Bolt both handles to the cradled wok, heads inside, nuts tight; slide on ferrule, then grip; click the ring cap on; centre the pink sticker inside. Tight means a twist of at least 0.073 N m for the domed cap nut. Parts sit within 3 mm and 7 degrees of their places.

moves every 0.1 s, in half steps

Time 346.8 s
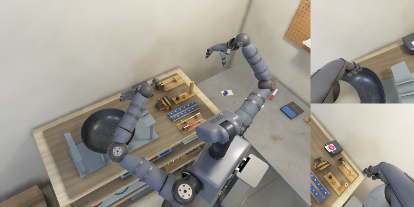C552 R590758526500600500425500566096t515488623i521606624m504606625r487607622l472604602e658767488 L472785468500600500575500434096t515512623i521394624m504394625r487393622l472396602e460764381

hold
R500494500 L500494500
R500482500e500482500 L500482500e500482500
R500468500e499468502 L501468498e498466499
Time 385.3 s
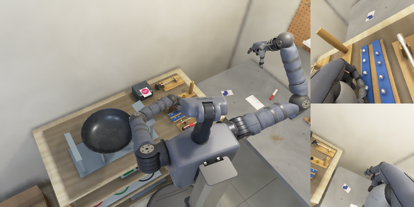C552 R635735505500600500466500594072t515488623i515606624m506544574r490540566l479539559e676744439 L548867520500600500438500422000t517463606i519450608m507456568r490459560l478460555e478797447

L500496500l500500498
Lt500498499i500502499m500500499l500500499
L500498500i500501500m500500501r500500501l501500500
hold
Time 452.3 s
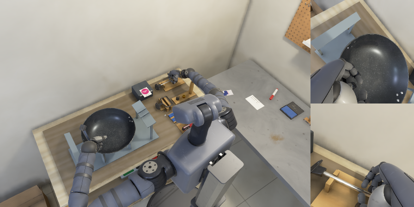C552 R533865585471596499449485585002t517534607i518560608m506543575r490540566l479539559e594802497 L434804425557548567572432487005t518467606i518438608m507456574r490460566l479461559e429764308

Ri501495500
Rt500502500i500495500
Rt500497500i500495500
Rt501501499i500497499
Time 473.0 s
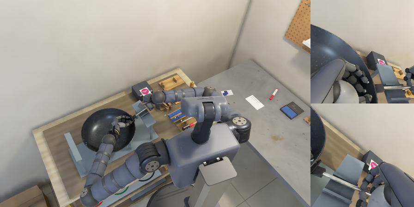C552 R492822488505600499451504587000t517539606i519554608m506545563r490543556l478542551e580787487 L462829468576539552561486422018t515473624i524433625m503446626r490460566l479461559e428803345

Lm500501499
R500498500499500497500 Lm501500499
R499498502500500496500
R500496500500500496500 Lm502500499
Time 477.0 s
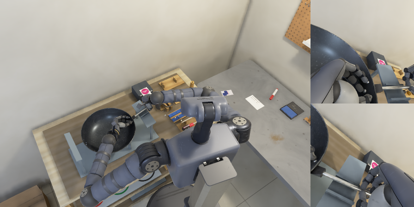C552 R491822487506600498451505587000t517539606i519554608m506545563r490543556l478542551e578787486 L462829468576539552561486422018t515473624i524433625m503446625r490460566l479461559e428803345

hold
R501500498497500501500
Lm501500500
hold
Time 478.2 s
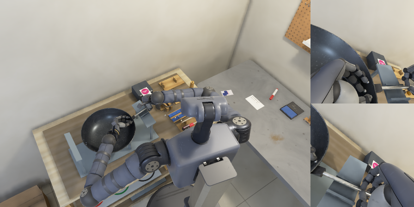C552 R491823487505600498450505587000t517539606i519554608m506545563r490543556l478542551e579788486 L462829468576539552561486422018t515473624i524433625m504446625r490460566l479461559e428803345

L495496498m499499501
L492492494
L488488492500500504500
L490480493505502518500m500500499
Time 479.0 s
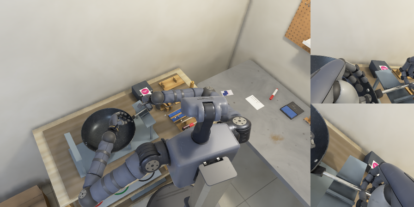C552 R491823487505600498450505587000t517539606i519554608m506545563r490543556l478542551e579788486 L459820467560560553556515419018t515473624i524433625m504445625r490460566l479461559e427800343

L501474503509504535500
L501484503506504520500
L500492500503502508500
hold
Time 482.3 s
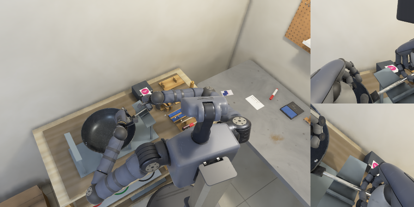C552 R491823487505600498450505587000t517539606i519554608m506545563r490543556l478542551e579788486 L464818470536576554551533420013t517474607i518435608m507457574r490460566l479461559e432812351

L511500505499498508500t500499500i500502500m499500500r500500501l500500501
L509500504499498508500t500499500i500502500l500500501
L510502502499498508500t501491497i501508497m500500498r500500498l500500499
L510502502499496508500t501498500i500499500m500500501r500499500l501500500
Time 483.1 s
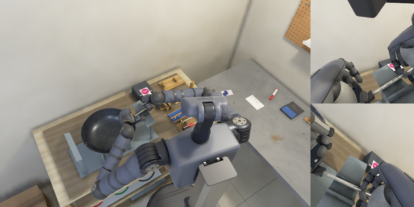C552 R491823487505600498450505587000t517539606i519554608m506545563r490543556l478542551e579788486 L468820472524582552550536421009t518471606i518436607m506457575r490460566l478461560e436819359

L509510509490496507500
L509510509491496505500
L507510508491494505500
L509510509491494505500
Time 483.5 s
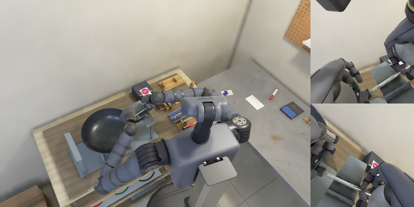C552 R491823487505600498450505587000t517539606i519554608m506545563r490543556l478542551e579788486 L470822474518586547552532421010t518471606i518435608m506457575r490460566l478461560e438822365

L509510509490496507500
L510510507490496507500
L510508507490494507500
L509508509491496505500
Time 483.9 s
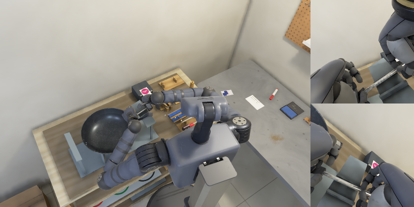C552 R491823487505600498450505587000t517539606i519554608m506545563r490543556l478542551e579788486 L471824475513590542553529420010t518471606i518435608m506457575r490460566l478461560e440825373

L506506505495498502500
L502502501
hold
hold
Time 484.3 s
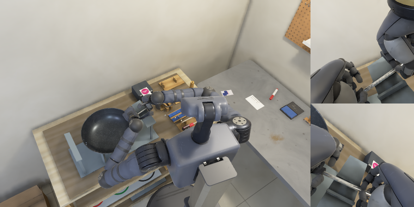C552 R491823487505600498450505587000t517539606i519554608m506545563r490543556l478542551e579788486 L472825476512591540553528420010t518471606i518435608m506457575r490460566l478461560e441826375

hold
hold
hold
hold
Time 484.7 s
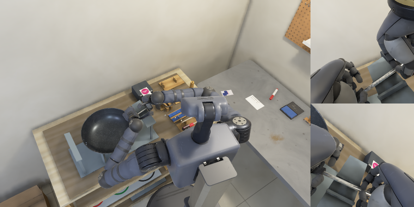C552 R491823487505600498450505587000t517539606i519554608m506545563r490543556l478542551e579788486 L472825476512591540553528420010t518471606i518435608m506457575r490460566l478461560e441826375

hold
L502504501495498502500
L505510504491496505500e500500524
L504512506491496505500e503500523
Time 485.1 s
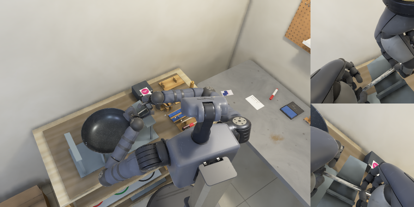C552 R491823487505600498450505587000t517539606i519554608m506545563r490543556l478542551e579788486 L472826476509593537554526420010t518471606i518435608m506457575r490460566l478461560e441826378

L504512506492498503500
L503510503
L502508501
hold
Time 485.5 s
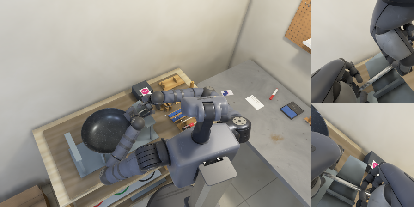C552 R491823487505600498450505587000t517539606i519554608m506545563r490543556l478542551e579788486 L472828477508594534554525420010t518471606i518435608m506457575r490460566l478461560e442826380

hold
L500500500
hold
hold
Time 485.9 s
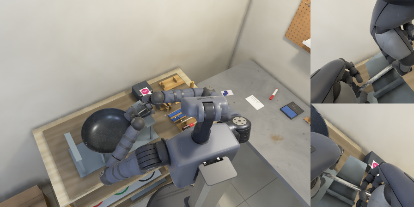C552 R491823487505600498450505587000t517539606i519554608m506545563r490543556l478542551e579788486 L472828477509594534554525420010t518471606i518435608m506457575r490460566l478461560e442826379

hold
Lt500496500i500504500
Lt500495500i500505500
Li500505500
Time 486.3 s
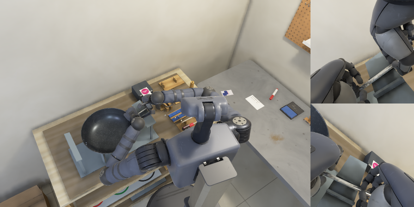C552 R491823487505600498450505587000t517539606i519554608m506545563r490543556l478542551e579788486 L472828477509594534554525420004t518467606i518439608m506457575r490460566l478461560e442826379

Li501505500
Li501505500
Lt500498500i501505500
Lt499497500i500505500
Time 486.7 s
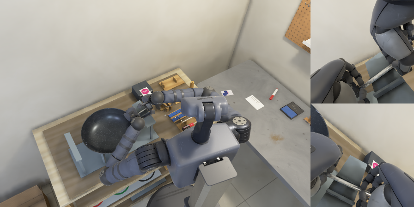C552 R491823487505600498450505587000t517539606i519554608m506545563r490543556l478542551e579788486 L472828477508594534554525420000t518465606i519444608m506457575r490460566l478461560e442826379

Li500501500
Lt500501500i500501499
Lt500499498i500504497m500500499r500500499l501500499
Lt500496497i501506496m500500497r500500497l501500497
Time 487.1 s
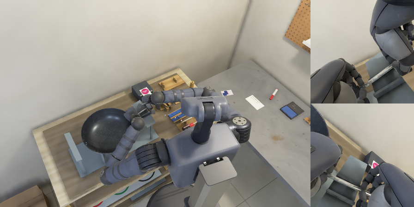C552 R491823487505600498450505587000t517539606i519554608m506545563r490543556l478542551e579788486 L472828477508594534554525420000t518465606i519445608m506457574r490460566l479461559e442826380

Lt500494497i501507497
Lm500500497r500500497l501500497
Li501505498m500500497r500500497l501500497
Lt500497499i501503499m500500497r500500497
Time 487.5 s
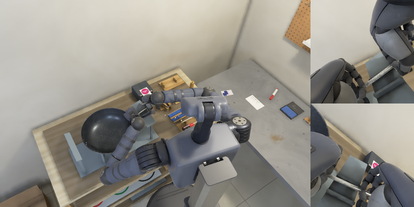C552 R491823487505600498450505587000t517539606i519554608m506545563r490543556l478542551e579788486 L472828477508594534554525420000t518465606i519447608m506457570r490460561l479461555e442826380

Lt500498499i501502499m500500497r500500497l500499498
Li500502499m500500497r500499498
Lm500499498
Li500503498r499498499l500499500
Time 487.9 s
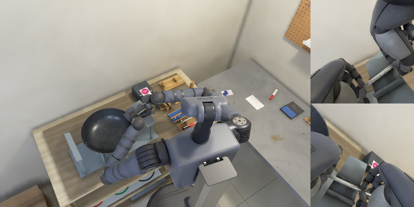C552 R491823487505600498450505587000t517539606i519554608m506545563r490543556l478542551e579788486 L472828477509594534554525420000t518465606i519446608m506456566r491459559l479460554e442826380

Lt500497499i501504498m500499499
Lt500496499l500499499
Lm500500499r500499499
Lm500500499
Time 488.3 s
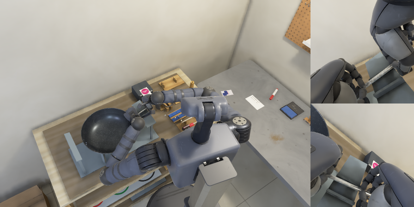C552 R491823487505600498450505587000t517539606i519554608m506545563r490543556l478542551e579788486 L472828477509594534554525420000t518464606i519446608m506456565r490458558l479459553e442826380

hold
hold
Lr500500499l501500503
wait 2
Ll501500503
hold
Ll501500503
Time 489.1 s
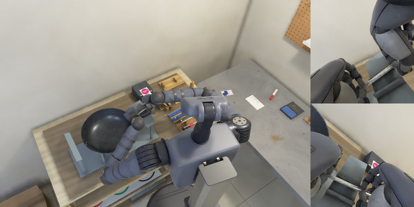C552 R491823487505600498450505587000t517539606i519554608m506545563r490543556l478542551e579788486 L472828477509594534554525420000t518464606i519446608m506456565r490458558l479459557e442826379

Ll501500503
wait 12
Ll500501502
Ll500500503
hold
Ll500500503
Ll500500503
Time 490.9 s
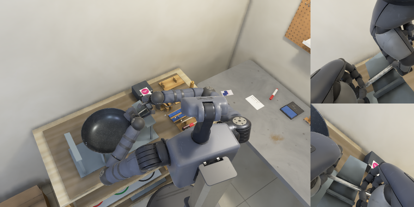C552 R491823487505600498450505587000t517539606i519554608m506545563r490543556l478542551e579788486 L472828477509594534554525420000t518464606i519446608m506456565r490458557l479459563e442826379

Ll500500503
Ll500499503
Ll500499503
hold
hold
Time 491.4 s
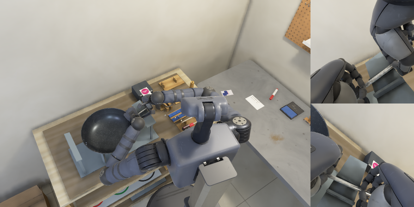C552 R491823487505600498450505587000t517539606i519554608m506545563r490543556l478542551e579788486 L472828477509594534554525420000t518464606i519446608m506456565r490458557l478459567e442826379

Ll501502500
Ll500499503
hold
Ll500499503
Ll500499503
Ll500499503
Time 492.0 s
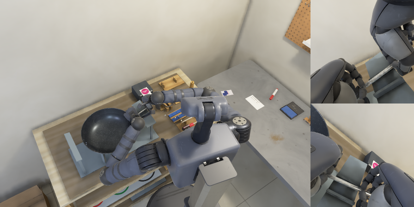C552 R491823487505600498450505587000t517539606i519554608m506545563r490543556l478542551e579788486 L472828477509594534554525420000t518464606i519446608m506456565r490458557l478458571e442826379

Ll500499503
Ll500498503
Ll500498503
hold
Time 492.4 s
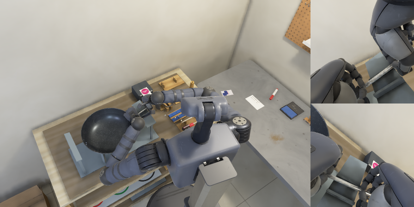C552 R491823487505600498450505587000t517539606i519554608m506545563r490543556l478542551e579788486 L472828477509594534554525420000t518464606i519446608m506456565r490458557l477456575e442826379

hold
Ll502502500
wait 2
Ll501501501
Ll501501501
hold
Ll501501501
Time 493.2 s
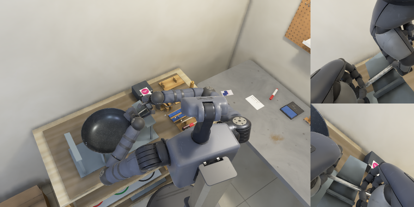C552 R491823487505600498450505587000t517539606i519554608m506545563r490543556l478542551e579788486 L472828477509594534554525420000t518464606i519446608m506456565r490458557l478459577e442826379

hold
hold
Ll502502500
Ll501500502
hold
Ll500499503
hold
Ll500499502
Ll500499502
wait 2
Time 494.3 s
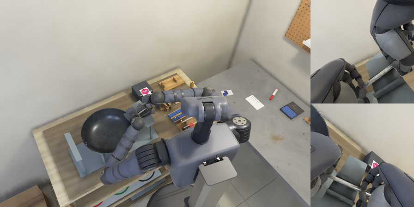C552 R491823487505600498450505587000t517539606i519554608m506545563r490543556l478542551e579788486 L472828477509594534554525420000t518464606i519446608m506456565r490458557l478458583e442826379

Ll501501500
Ll501500501
hold
Ll500500502
Ll500500502
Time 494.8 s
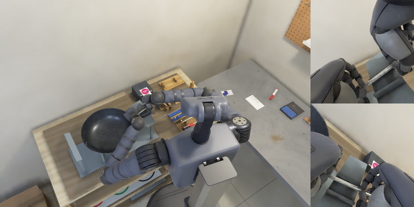C552 R491823487505600498450505587000t517539606i519554608m506545563r490543556l478542551e579788486 L472828477509594534554525420000t518464606i519446608m506456565r490458557l479459584e442826379

hold
Ll500499502
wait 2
Rt503516490i504483489 Ll500499503
Rt501500500i500499500
Rt500499500i500501500 Ll500499503
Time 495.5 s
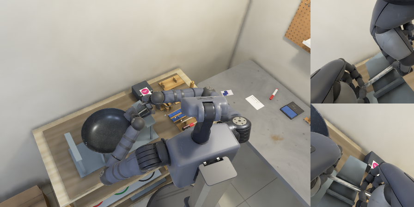C552 R491823487505600498450505587000t518537607i519554608m506545563r490543556l478542551e579788486 L472828477509594534554524420000t518464606i519446608m506456565r490458557l479457589e442826379

Rt500498499i500503499 Ll500499503
Rt500497499i500503499 Ll500499503
Rt500493501i499508500m500499503r500499502l500499501 Ll500499503
Rt500495500m500499506r500496504l501498505
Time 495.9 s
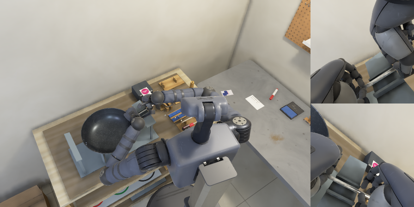C552 R491823487505600498450505587005t518532606i518560608m506544564r490543557l478541551e579788486 L472829477509594534554525420000t518464606i519447608m506456565r490458557l478456593e442826379

Rt500497500i499504500r500499505l500499504
Rm500500506r500499503l501498504
Rm500500505r500501504l501499504
Rt500500501m500499504l501499504
